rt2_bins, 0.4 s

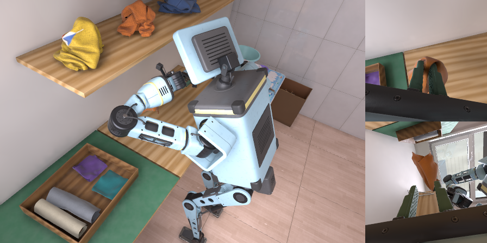R 432 -196 252, 10 99 -8, -99 10 -1, 32. L 447 89 387, 75 -16 -64, -37 -90 -22, 11. Base. Camera -134 908 1149, 31 -65 -69, -85 -51 10

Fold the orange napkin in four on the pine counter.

0 128 128 128 128 128 128 182 128 128 128 128 128 128 241 128 98 128
